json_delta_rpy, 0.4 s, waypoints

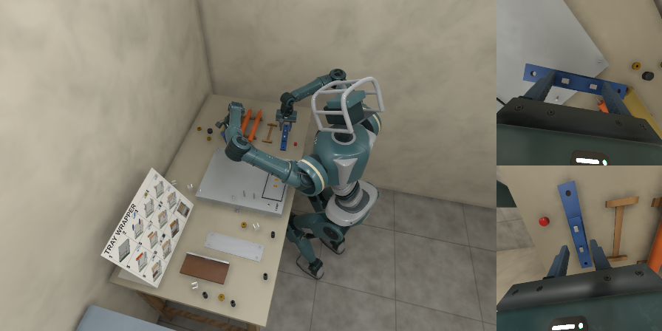R 419 -94 72, 0 1 -100, 82 57 1, 40. L 526 237 154, 11 24 -96, 92 -39 0, 87. Base. Camera -370 909 1334, 47 -41 -78, -71 -71 -5

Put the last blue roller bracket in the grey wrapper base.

{"right": {"position": {"x": -1.2, "y": 1.8, "z": -36.7}, "rotation": {"roll": -0.8, "pitch": 0.1, "yaw": 0.0}}, "left": {"position": {"x": -0.2, "y": -0.8, "z": 0.6}, "rotation": {"roll": -0.1, "pitch": 0.0, "yaw": -0.1}, "grip": 0.71}, "base": {"forward": -0.1, "left": 0.1, "turn_left": 0.0}}
